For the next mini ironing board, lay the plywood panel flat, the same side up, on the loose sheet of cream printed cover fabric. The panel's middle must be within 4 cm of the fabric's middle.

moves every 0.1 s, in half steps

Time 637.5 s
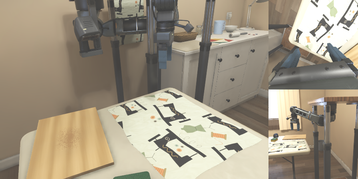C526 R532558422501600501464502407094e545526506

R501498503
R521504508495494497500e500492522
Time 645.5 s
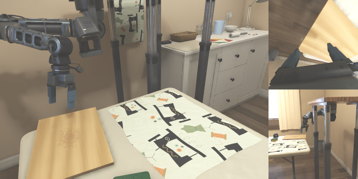C526 R425588399487596475589501455094e356515461

R556512400484500506500e556518409
R557518403487500505500e558524415
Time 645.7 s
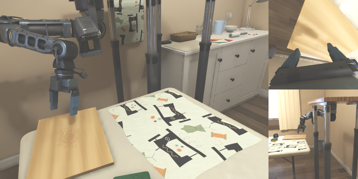C526 R430590388485594470589500455094e362517452

R557520408488500506500e557524423
R553518417489500504500e559524431
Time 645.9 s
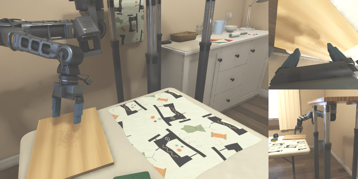C526 R436592378483593467589500455094e368519443

R546518431492498503500e550520446
R538516443492498503500e542516458
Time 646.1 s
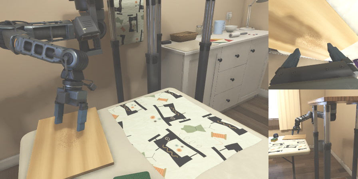C526 R440594371482592464590500456094e374521437

R526510464
R512502488
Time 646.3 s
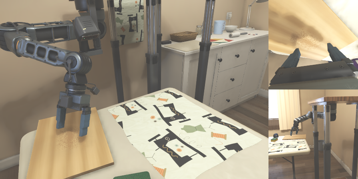C526 R443595368482591463590500456094e377522434

hold
hold
hold
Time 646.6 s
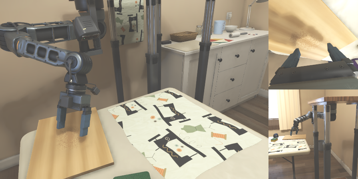C526 R443595368482591463590500456094e378522433

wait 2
R500494504
hold
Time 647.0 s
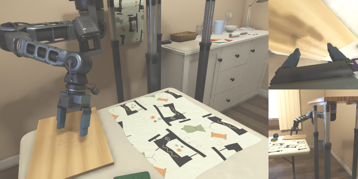C526 R443595368482591463590500456094e377522433

hold
hold
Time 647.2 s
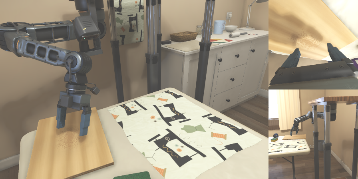C526 R443595368482591463590500456094e377522434

R501516503
R501534503
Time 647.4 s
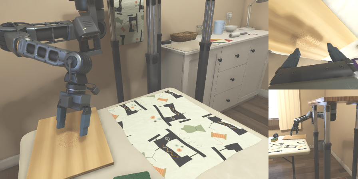C526 R443596368482591463590500456094e377523433

R501534503
R499522502
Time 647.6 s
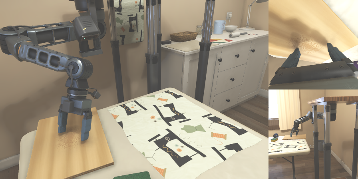C526 R443600368482591463590500456094e378526433

R499514502
R501508503e499500497
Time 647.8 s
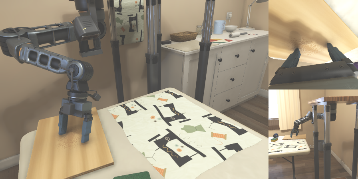C526 R443602368482591463590500456094e377528433

R499508506
R498510514
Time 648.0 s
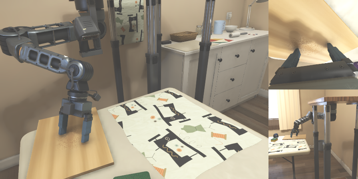C526 R443602368482591462590500456094e378527433

R495510533502502501500
R492510549502504501500
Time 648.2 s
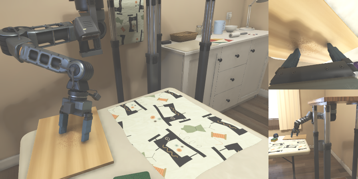C526 R442602371482591462590500456094e377527434

R490510557503506499500e477506520
R488510558503506499500e482504518
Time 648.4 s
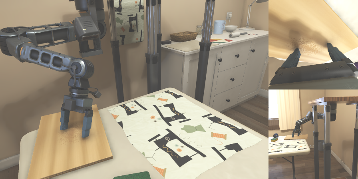C526 R441602376481591462589500454094e374527436

R488510558503506499500e479506521
R490510559502506501500e480506519
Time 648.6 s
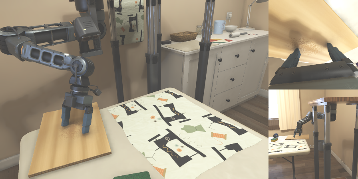C526 R440602381480591463588500453094e372527438

R490510557502506501500e483504516
R491510556503506499500
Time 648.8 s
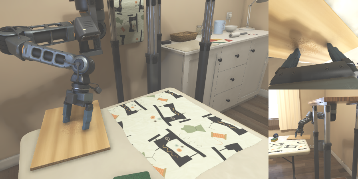C526 R439602387479590463587500451094e371526440

R493510539
hold
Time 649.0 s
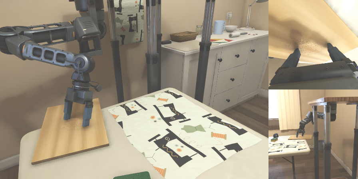C526 R438602391479591463586500450094e369527442

hold
hold
R499498506
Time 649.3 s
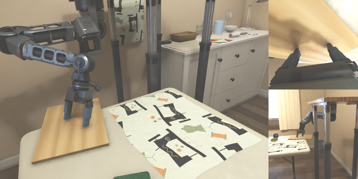C526 R438602391479591463586500450094e369527442

R497486507
R490472506501496494500
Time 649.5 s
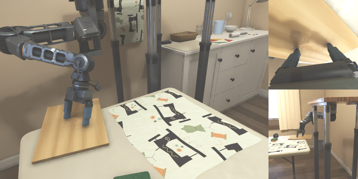C526 R438601391479591464586500449094e368526442

R483464507502490487497
R469468514502484477500e435486584
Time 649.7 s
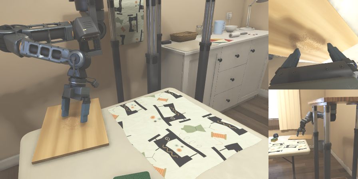C526 R436598392484592464588496452094e365525447

R456474519505478467495
R446478525504472460500
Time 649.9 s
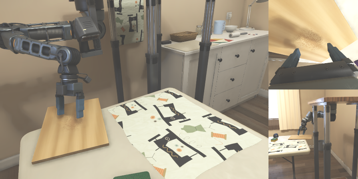C526 R432595394498594465590487459094e357524459

R443480526503470457500
R441482525501470456497
